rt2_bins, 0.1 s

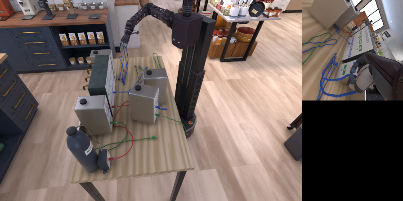R 418 -339 1112, 21 -16 -96, 68 73 3, 0, tips 14 28 91, 17 42 92, 5 37 57, -8 34 51, -18 34 46. Base. Camera 933 955 1830, -36 -60 -71, -85 52 0

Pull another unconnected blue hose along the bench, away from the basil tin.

0 124 119 117 128 130 125 255 128 128 128 128 128 128 128 128 128 128 128 128 128 128 128 128 128 128
